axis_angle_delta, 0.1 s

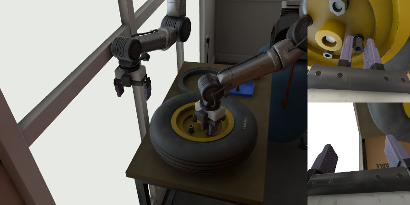R 420 -315 252, 0 0 -100, 0 100 0, 94. L 391 -51 115, 0 0 -100, 52 85 0, 24. Camera 1198 94 837, -74 -32 -59, -33 94 -10

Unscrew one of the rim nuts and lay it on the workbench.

right position: 0.0 0.0 0.0
left position: -0.1 0.1 0.0; rotation: 0.00 0.00 -1.00 31.5
